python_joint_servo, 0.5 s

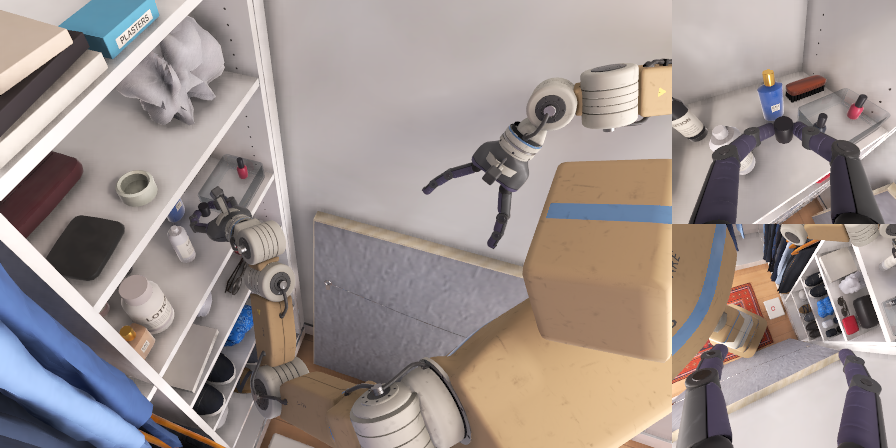R joints 152 19 -108 109 -34 48 -172, 280 -11 1393, 2 43 -90, 92 36 19, 126, tips 0 -74 146, 0 74 147. L joints 35 22 -12 108 10 -81 109, 597 395 1267, 86 28 -43, 31 -95 0, 17, tips 0 17 146, 0 -17 146. Torso joints 681. Camera -61 409 2033, 53 -26 -81, -44 -90 0
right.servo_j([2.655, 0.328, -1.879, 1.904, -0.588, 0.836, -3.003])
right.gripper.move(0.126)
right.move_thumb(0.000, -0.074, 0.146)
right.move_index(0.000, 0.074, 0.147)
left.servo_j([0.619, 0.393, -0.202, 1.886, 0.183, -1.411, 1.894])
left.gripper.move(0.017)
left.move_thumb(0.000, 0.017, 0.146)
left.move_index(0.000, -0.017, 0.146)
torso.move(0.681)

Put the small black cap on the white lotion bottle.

left.servo_j([0.641, 0.354, 0.033, 1.920, 0.148, -1.491, 1.721])
left.gripper.move(0.002)
left.move_thumb(0.000, 0.007, 0.142)
left.move_index(0.000, -0.001, 0.140)
